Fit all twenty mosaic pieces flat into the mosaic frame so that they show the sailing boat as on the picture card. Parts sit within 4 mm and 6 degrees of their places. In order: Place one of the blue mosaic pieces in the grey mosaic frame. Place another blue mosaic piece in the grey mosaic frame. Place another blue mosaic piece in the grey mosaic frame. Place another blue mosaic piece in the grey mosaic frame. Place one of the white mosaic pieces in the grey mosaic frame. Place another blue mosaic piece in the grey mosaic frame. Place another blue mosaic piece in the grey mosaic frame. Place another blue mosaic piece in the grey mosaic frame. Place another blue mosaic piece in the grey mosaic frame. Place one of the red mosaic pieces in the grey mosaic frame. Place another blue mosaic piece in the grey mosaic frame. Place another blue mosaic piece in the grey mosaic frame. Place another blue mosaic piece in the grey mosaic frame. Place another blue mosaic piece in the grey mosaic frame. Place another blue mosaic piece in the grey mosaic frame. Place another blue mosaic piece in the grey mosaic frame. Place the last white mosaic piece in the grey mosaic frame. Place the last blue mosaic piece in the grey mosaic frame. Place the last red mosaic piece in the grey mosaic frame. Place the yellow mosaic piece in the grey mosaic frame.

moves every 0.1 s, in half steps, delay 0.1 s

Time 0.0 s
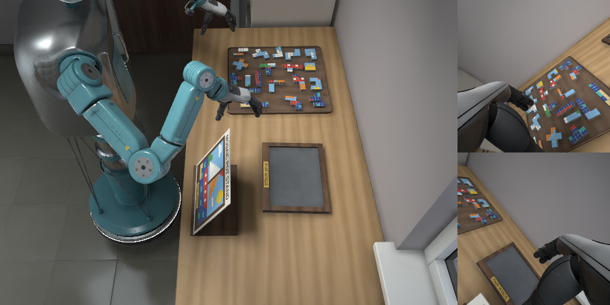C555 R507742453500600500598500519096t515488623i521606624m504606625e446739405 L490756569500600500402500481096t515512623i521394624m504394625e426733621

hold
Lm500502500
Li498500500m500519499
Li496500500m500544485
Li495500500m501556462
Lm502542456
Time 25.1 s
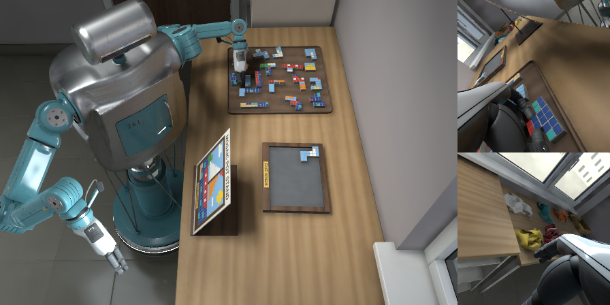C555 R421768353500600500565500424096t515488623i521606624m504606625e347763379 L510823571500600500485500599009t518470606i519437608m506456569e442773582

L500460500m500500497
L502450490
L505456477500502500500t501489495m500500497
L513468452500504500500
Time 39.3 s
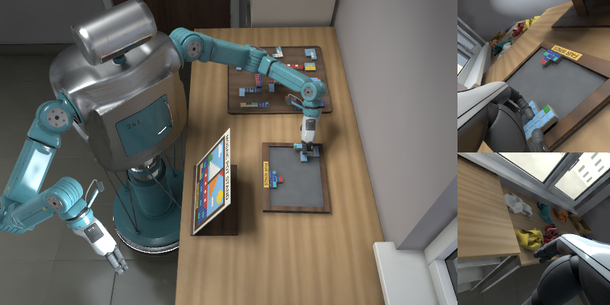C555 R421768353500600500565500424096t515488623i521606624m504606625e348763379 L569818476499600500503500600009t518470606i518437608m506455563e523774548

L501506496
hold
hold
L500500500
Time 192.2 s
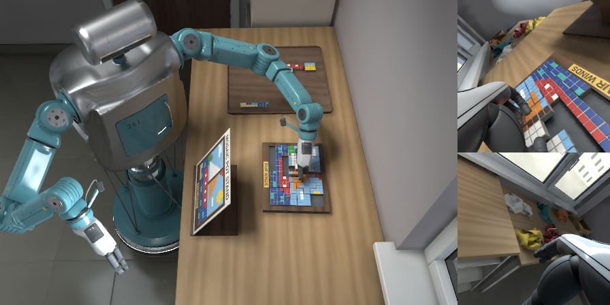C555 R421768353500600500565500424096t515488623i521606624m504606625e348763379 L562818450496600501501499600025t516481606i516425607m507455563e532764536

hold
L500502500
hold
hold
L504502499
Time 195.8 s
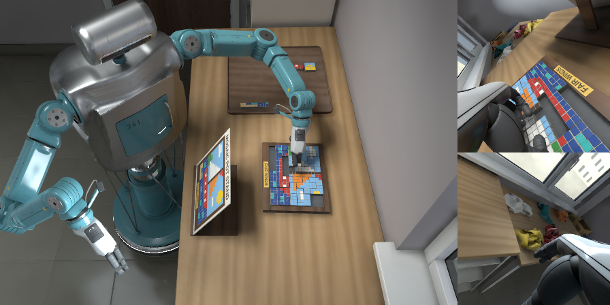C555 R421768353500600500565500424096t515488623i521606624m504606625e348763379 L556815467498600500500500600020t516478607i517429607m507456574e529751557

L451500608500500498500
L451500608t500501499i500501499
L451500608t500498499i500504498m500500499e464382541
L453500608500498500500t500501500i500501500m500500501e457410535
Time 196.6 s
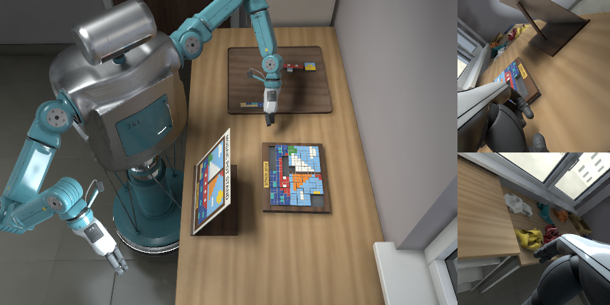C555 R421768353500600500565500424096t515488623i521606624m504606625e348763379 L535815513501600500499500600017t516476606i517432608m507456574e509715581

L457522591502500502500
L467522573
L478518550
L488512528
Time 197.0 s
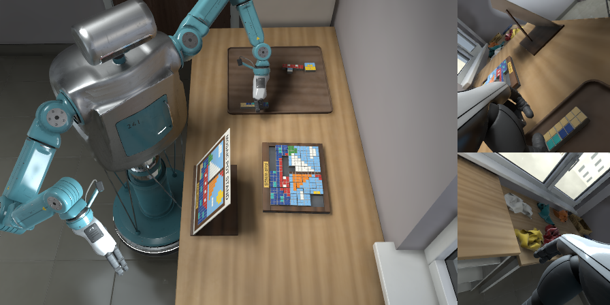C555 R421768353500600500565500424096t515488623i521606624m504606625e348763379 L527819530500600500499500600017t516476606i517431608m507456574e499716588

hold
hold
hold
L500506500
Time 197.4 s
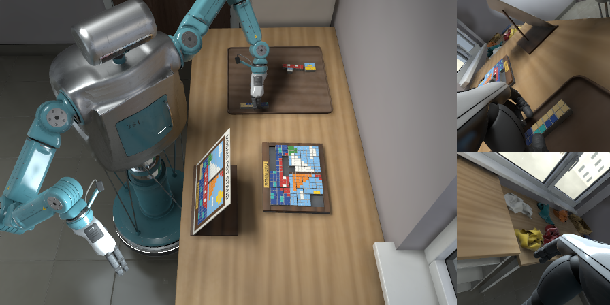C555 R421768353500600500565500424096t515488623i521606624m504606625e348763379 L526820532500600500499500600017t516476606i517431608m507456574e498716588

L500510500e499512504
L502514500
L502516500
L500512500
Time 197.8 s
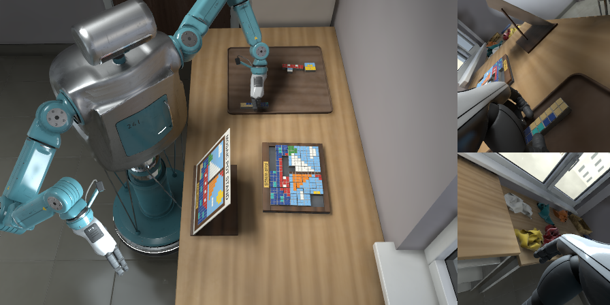C555 R421768353500600500565500424096t515488623i521606624m504606625e348763379 L526822532500600500499500600017t516476606i517431608m507456574e499719588

hold
hold
hold
Lt501496501i500505500
hold
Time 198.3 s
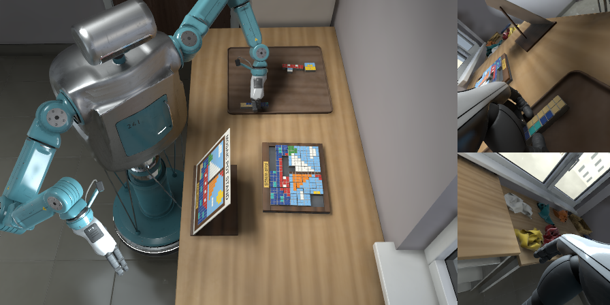C555 R421768353500600500565500424096t515488623i521606624m504606625e348763379 L526823532500600500499500600016t517475606i517432608m507456574e499719588

Lt501496500i501505500
Lt501497500i501505500
Lt500498500i500505500
Lt500502500i500501500
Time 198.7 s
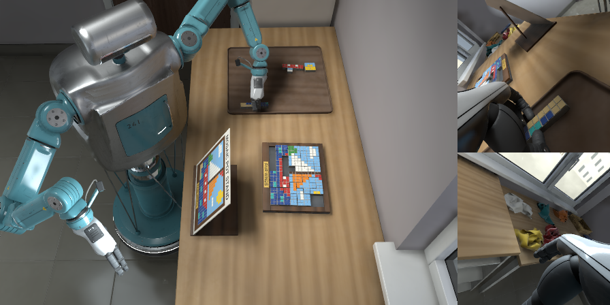C555 R421768353500600500565500424096t515488623i521606624m504606625e348763379 L526823532500600500499500600010t517471607i518437609m507456574e499719588

Lt500499499i501503498m500500499
Lt500495497i501506496m500500497
Lt500492497i501507496
Lm500500497
Lt501492497i502509496m500500497
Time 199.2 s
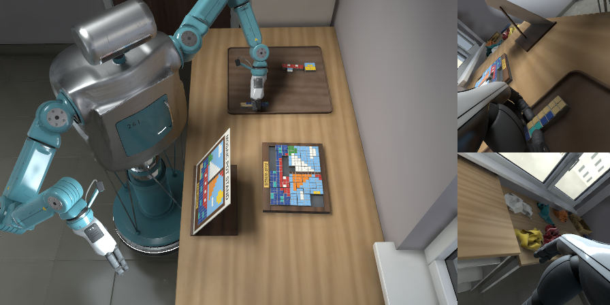C555 R421768353500600500565500424096t515488623i521606624m504606625e348763379 L526823532500600500499500600009t517471606i518438608m507456572e499719588

L500498500m500500497
L500484500m500500497
L500460500i501510496m500500497
L502450492500506500500
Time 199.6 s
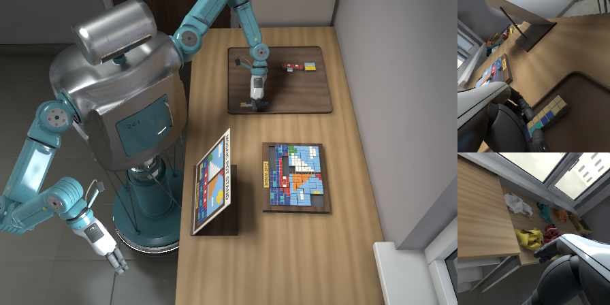C555 R421768353500600500565500424096t515488623i521606624m504606625e348763379 L526821532500600500499500600009t518470607i518437608m507456568e497716588

L503456476500520500500t500492496m500500497
L510470449500540500500
L517482418500562500500m500500497
L522490394500574500500e594556449
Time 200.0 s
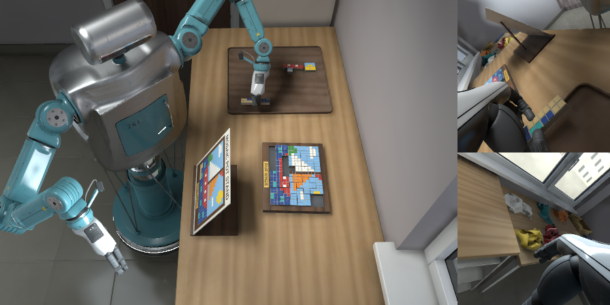C555 R421768353500600500565500424096t515488623i521606624m504606625e348763379 L527813525500600500519500598009t518470607i518438608m507456565e505715583

L525496383500578500500e598584438
L525498379500580500500
L524500378500580500500
L524502376500580500500
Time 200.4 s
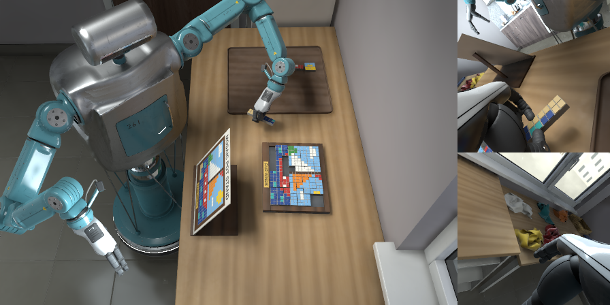C555 R421768353500600500565500424096t515488623i521606624m504606625e348763379 L533812500500600500570500571009t518470607i518438608m507456563e525735568

L522506376500580500500e568604355
L520512384500578500500
L520516396500574498500
L514518419500562498500
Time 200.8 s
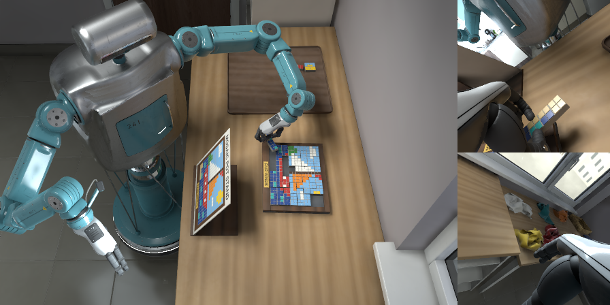C555 R421768353500600500565500424096t515488623i521606624m504606625e348763379 L537814475499600500598501521009t518470607i518438608m507456563e536753536

L508514446500544498500
L504510472500526498500
L503504488
hold
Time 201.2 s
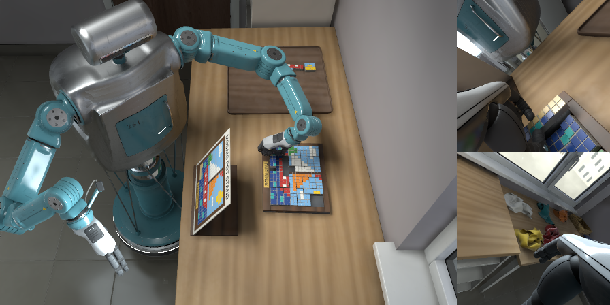C555 R421768353500600500565500424096t515488623i521606624m504606625e348763379 L539816465500600500600500493009t518470607i518438608m507456563e537756522

hold
L500502502502502498500
L498506500504504499500
L498508500504504499500
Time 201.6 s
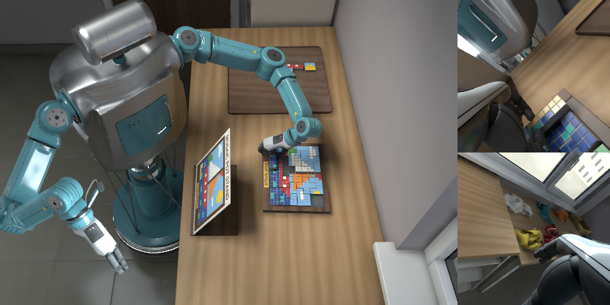C555 R421768353500600500565500424096t515488623i521606624m504606625e348763379 L539817465501600501600499492009t518470607i518438608m507456563e536756521

L500508500
L500508500
L500508498
L503506497
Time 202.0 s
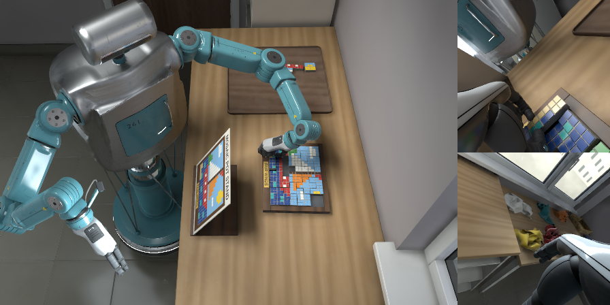C555 R421768353500600500565500424096t515488623i521606624m504606625e348763379 L539818465501600503600499491009t518470607i518438609m507456563e536757520

L503504495
L503504497
L502504498t499492496i502510495m500499499
L500504500
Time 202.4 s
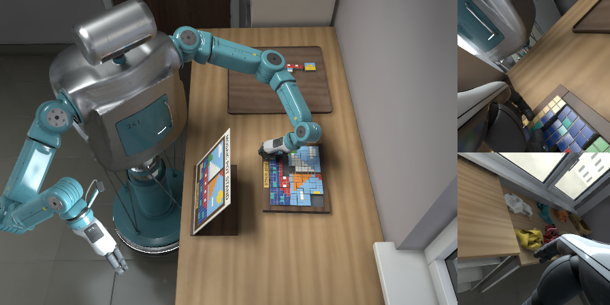C555 R421768353500600500565500424096t515488623i521606624m504606625e348763379 L540820464501600503600499491009t518470607i518438609m507456563e536758519

hold
hold
hold
Lt499496498i501505498
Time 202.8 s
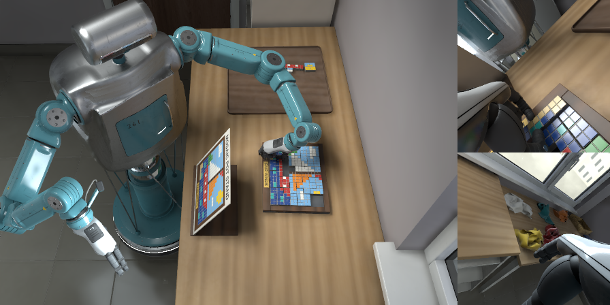C555 R421768353500600500565500424096t515488623i521606624m504606625e348763379 L540820464501600503600499491009t518470607i518438609m507455562e536758519

L500502500t501500500i500501500
Lt500501500i500499500
Lt500502500i500498500
Lt500503501i500498500
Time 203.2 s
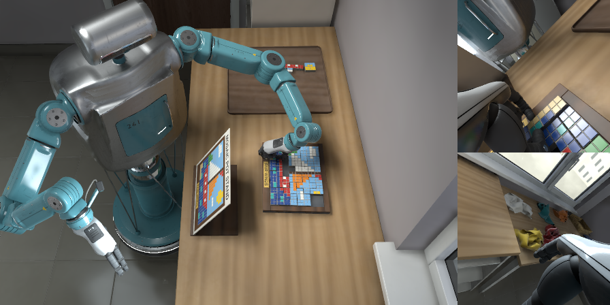C555 R421768353500600500565500424096t515488623i521606624m504606625e348763379 L540820464501600502600499491010t518471607i518436609m507455562e536758519

Lt500504501i500497499
Lt499510500i499491499m500501504
Lt497516502i498487499m500502507
Lt495517503i498488501m500501509
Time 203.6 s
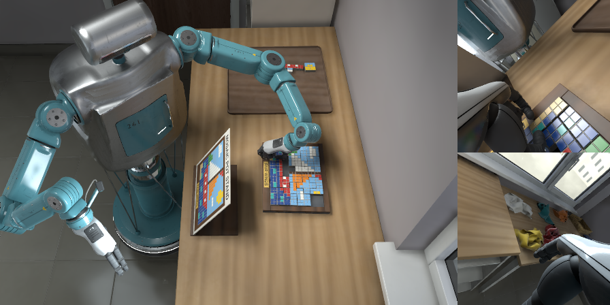C555 R421768353500600500565500424096t515488623i521606624m504606625e348763379 L540820464501600503600499491019t518477607i517430608m507456564e536758519

Lt496515502
Lt497512501m499500505
hold
L504506501500500502500t500506501
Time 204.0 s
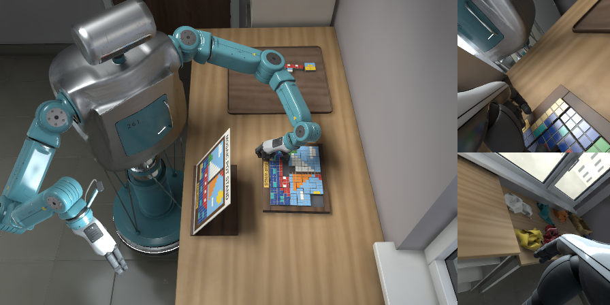C555 R421768353500600500565500424096t515488623i521606624m504606625e348763379 L539819464502600502600498491037t514491609i516421609m506457573e536757520

L502506500t501502501
L498494500t502499501
L498480500t502495500
L502476509500504500500t501493499
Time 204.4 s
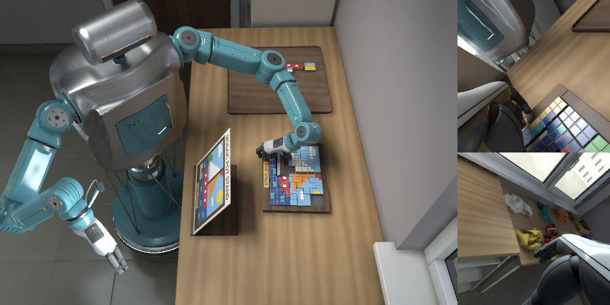C555 R421768353500600500565500424096t515488623i521606624m504606625e348763379 L540819464501600502600499491041t515495610i516421609m506457574e536757520

L507480524500512500500t501492499
L513488552498524502500t500494499
L518492582498534502500
L523496608500542502500
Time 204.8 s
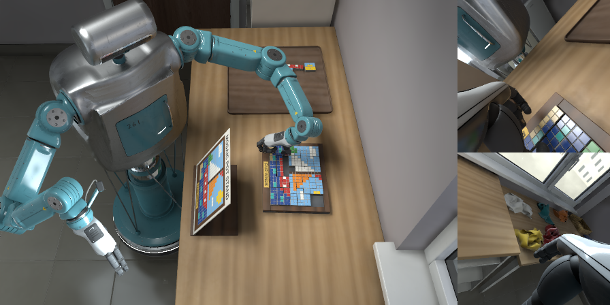C555 R421768353500600500565500424096t515488623i521606624m504606625e348763379 L542815472501600501598499478032t516486609i516421609m506457574e537754527

L526498619500544502500
L529500624500544502500
L529500624500544500500
L529500624502546500500
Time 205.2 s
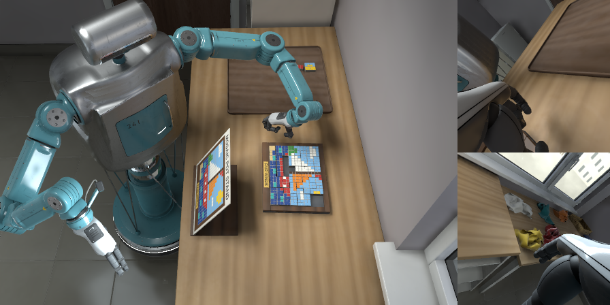C555 R421768353500600500565500424096t515488623i521606624m504606625e348763379 L547815497500600499586500449032t515485609i516421609m506457574e535749543

L527500623502546500500
L527500623502544500500
L527500623500544500500
L529500624500546500500
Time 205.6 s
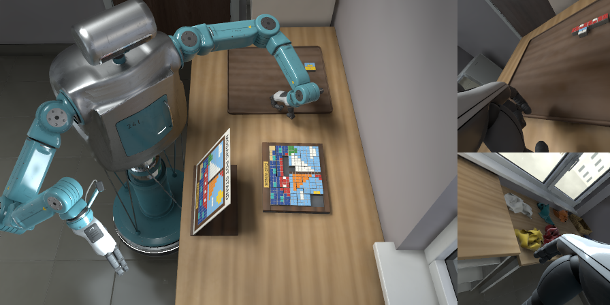C555 R421768353500600500565500424096t515488623i521606624m504606625e348763379 L553815523500600500565500424032t515485609i516421609m506457574e530742558

L529500624500546500500
L527500623502544500500
L527498623500544498500
L527502623500546498500
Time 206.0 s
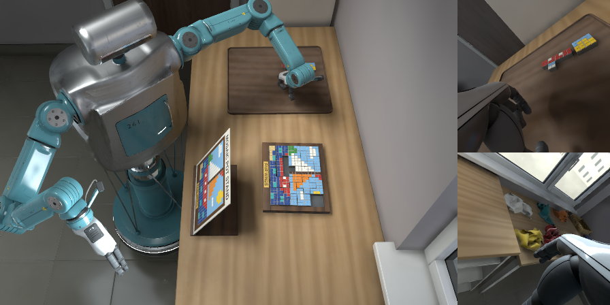C555 R421768353500600500565500424096t515488623i521606624m504606625e348763379 L559815549500600500537500407032t515485609i516421609m506457574e522732571

L527506623500546500500e457460544
L527514617500544500500
L524520604500540498500
L518520582502534498500
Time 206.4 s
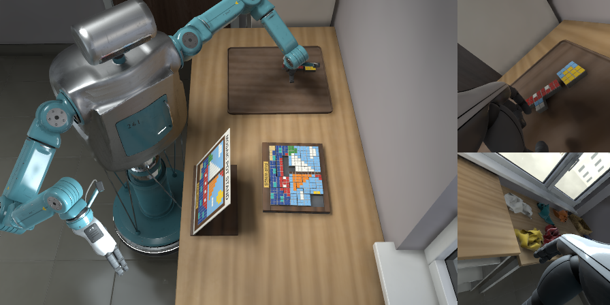C555 R421768353500600500565500424096t515488623i521606624m504606625e347763379 L565817575500600500505500400032t515485609i516421609m506457574e515725578

L514516555500524500500
L507510530500514500500
L504506511
hold
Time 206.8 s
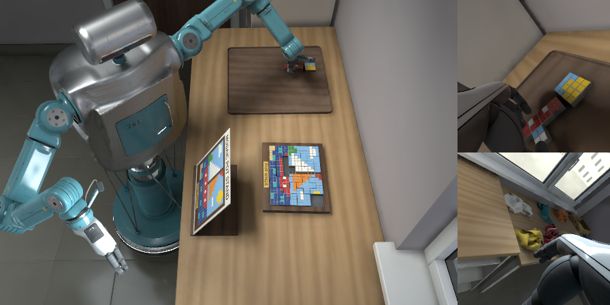C555 R421768353500600500565500424096t515488623i521606624m504606625e348763379 L567820585499600500489500401032t515485609i516421609m506457574e514723579

hold
hold
L498504500
L498510500
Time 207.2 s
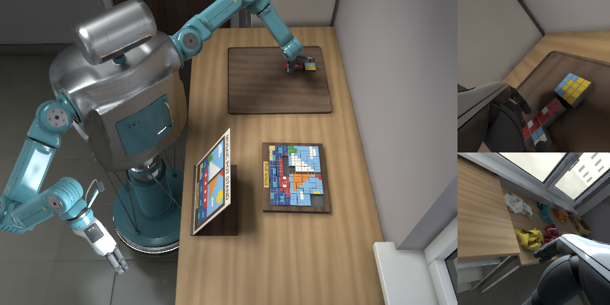C555 R421768353500600500565500424096t515488623i521606624m504606625e348763379 L567820585500600500489500401032t515485609i516421609m506457574e514723579

L500516500
L500518500
L500512500
hold
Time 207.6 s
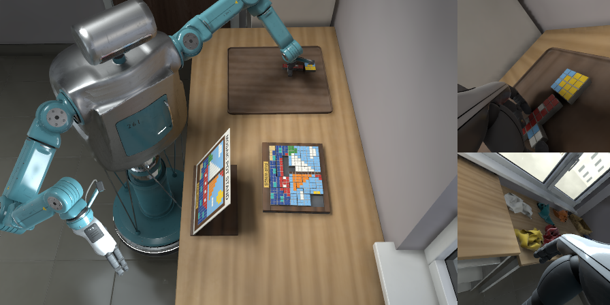C555 R421768353500600500565500424096t515488623i521606624m504606625e348763379 L567823585500600500489500401032t515485609i516421609m506457574e515725578

hold
Lt501498498i501503498
Lt501495498i501505499
hold
Lt500495499i500505500
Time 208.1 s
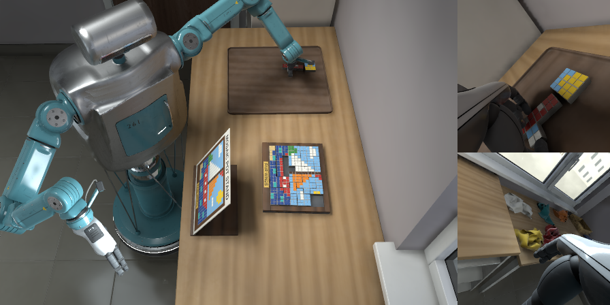C555 R421768353500600500565500424096t515488623i521606624m504606625e348763379 L567823585500600500489500401027t516482607i516424608m506457574e515725578

Lt500499499i500502499
Lt501495499i501506498m501500498
Lt501491498i502509496m501500497
Lt501490498i502510496
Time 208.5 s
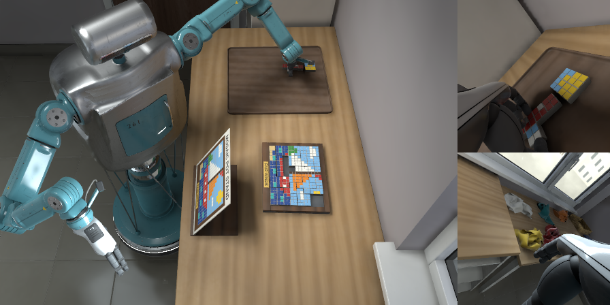C555 R421768353500600500565500424096t515488623i521606624m504606625e348763379 L567823585500600500489500401025t516481606i517426607m506457572e515725578

L500496500t500489498i501510497m500500497
L500472500m500500497
L498450498m500500497
L493448486500494500500t501489497m500500497
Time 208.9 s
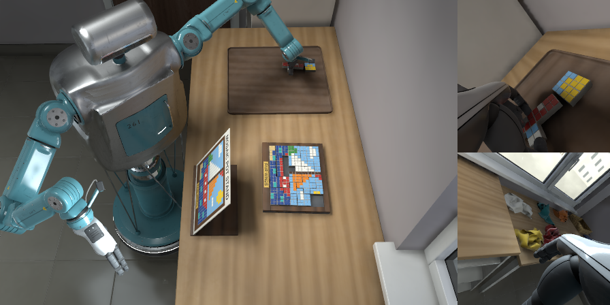C555 R421768353500600500565500424096t515488623i521606624m504606625e348763379 L567818585500600500489500401025t516481607i516426607m507457569e513722579

L485462468500484500500
L473476437500474500500i502511497m500500497
L465484410500464500500e517522489
L461492393500460500500e526538483
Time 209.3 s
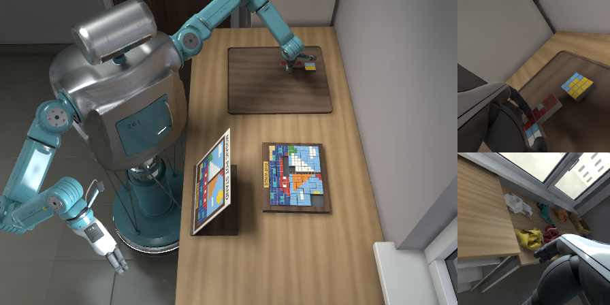C555 R421768353500600500565500424096t515488623i521606624m504606625e348763379 L562812573500600500507500400025t516481607i517426608m507457565e513722579

L461498384500458500500m500499498e537542472
L462502379500458502500
L464502379500456502500
L471502376500456502500
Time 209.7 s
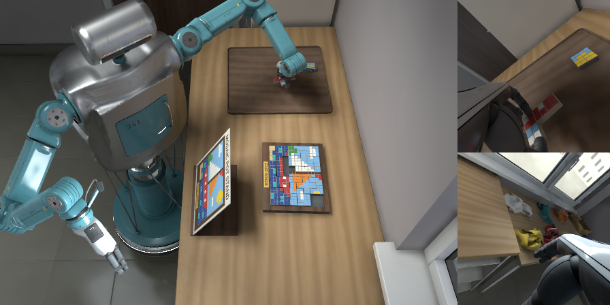C555 R421768353500600500565500424096t515488623i521606624m504606625e348763379 L554811548501600500537500407025t516481607i517426608m507456563e522731572

L475502375500458502500
L479502374500458500500
L481502375498458500500
L487500376498458500500
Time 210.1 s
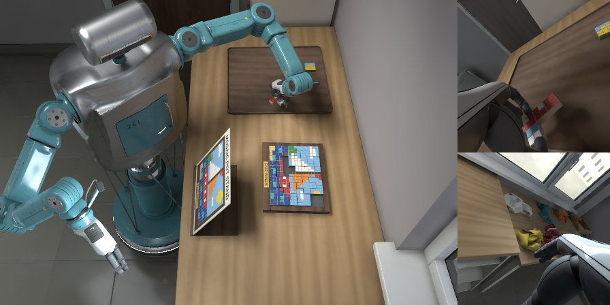C555 R421768353500600500565500424096t515488623i521606624m504606625e348763379 L550812522501600500563500423025t516481607i517426608m507456563e531742558

L491500377500458502500
L495500376500458502500e527532410
L500500375498458500500
L504500376498460500500
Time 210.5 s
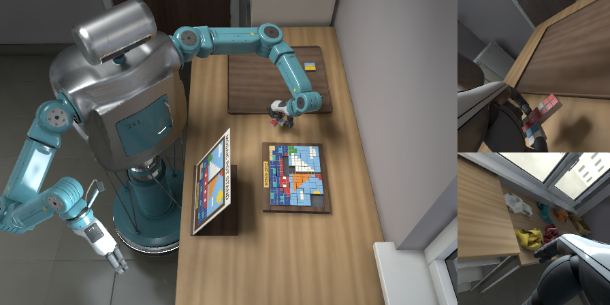C555 R421768353500600500565500424096t515488623i521606624m504606625e348763379 L549812496500600500584500446025t516481607i517426608m507456563e536750539

L506502376500460500500e513510398
L512504376500458498500
L515508378498458498500
L517516391498460500500
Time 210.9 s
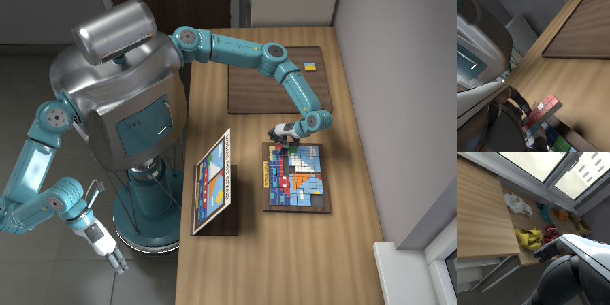C555 R421768353500600500565500424096t515488623i521606624m504606625e348763379 L551813469500600501596501473025t516481607i517426608m507456563e538752517

L517520407498464500500
L513518433498474498500
L509514459498484498500
L506508483498492498500
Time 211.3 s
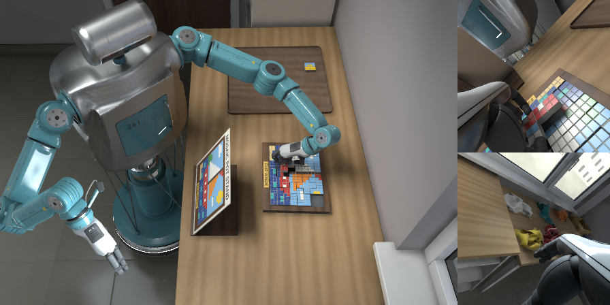C555 R421768353500600500565500424096t515488623i521606624m504606625e348763379 L553816454500600500600500493025t516481607i517426608m507456563e534754500

hold
hold
hold
hold
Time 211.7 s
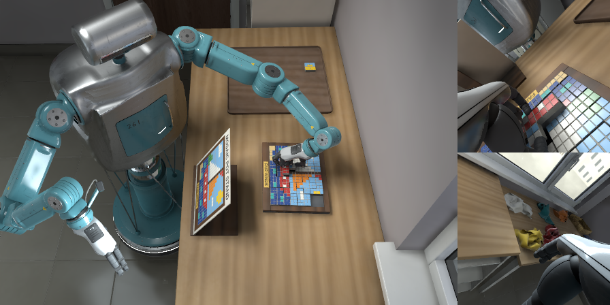C555 R421768353500600500565500424096t515488623i521606624m504606625e348763379 L554816454500600500600500495025t516481607i517426608m507456563e534754500

L502502500502500498500
L502506500506500499500
L502506498
L500506498
L500508500
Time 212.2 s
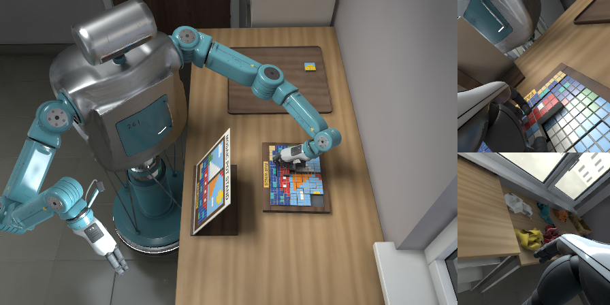C555 R421768353500600500565500424096t515488623i521606624m504606625e348763379 L554818454501600503600500495025t516481607i517426608m507456563e533754497

L500510502
hold
hold
L500498500
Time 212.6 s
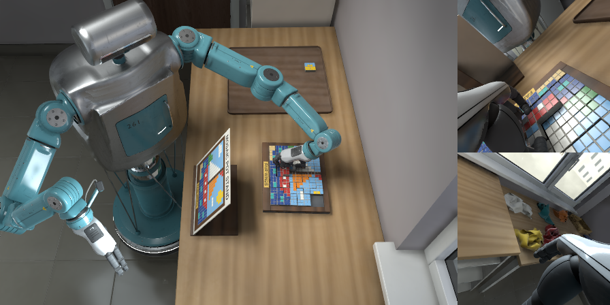C555 R421768353500600500565500424096t515488623i521606624m504606625e348763379 L554819454500600502600500495025t516481607i517426607m507456563e532755497

L500492500
L500490500
L500494500
hold
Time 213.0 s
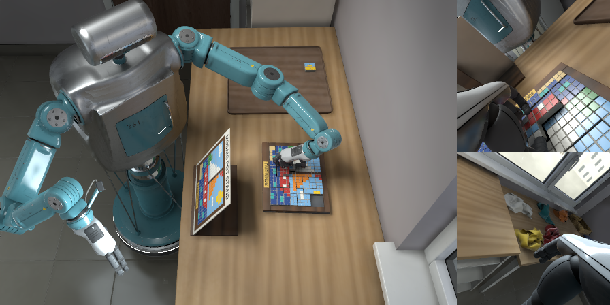C555 R421768353500600500565500424096t515488623i521606624m504606625e348763379 L554817454501600503600499495025t516481607i517426608m507456563e533754498

hold
L498498500504500493500
L498494500509500486500
L500492500510500482500
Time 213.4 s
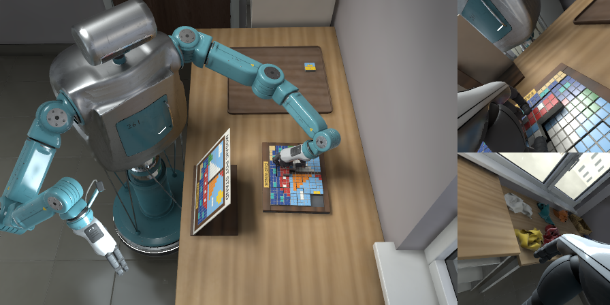C555 R421768353500600500565500424096t515488623i521606624m504606625e348763379 L554817454506600506600495494025t516481607i517426608m507456563e534754499

L500494500510500482500
L498494500512500482500
L498496500512500484500
L498498500
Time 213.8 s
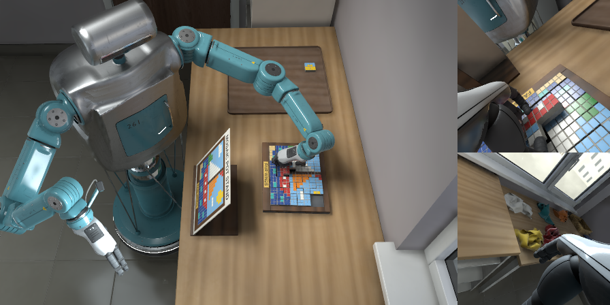C555 R421768353500600500565500424096t515488623i521606624m504606625e348763379 L554816454519597514598482493025t516481607i517426608m507456563e535752501

L500502500
L500506500500500500500
L500510500
L498508498
